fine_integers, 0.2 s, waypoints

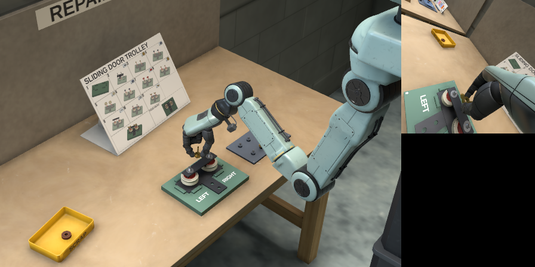R 599 31 129, 0 -1 -100, 82 57 -1, 5, tips 19 39 149, 21 72 150, 8 53 76, -14 51 68. Base. Camera -394 1164 1390, 51 -60 -62, -75 -66 1
59854,3113,12896,14495,27821,-152,492,1934,3874,14852,2113,7229,15021,821,5324,7603,-1363,5103,6779,0,0,0

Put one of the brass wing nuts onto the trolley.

59860,6470,11986,13783,28234,26,0,2055,5166,14447,2295,6033,14643,818,5324,7589,-1360,5067,6837,5,0,-1
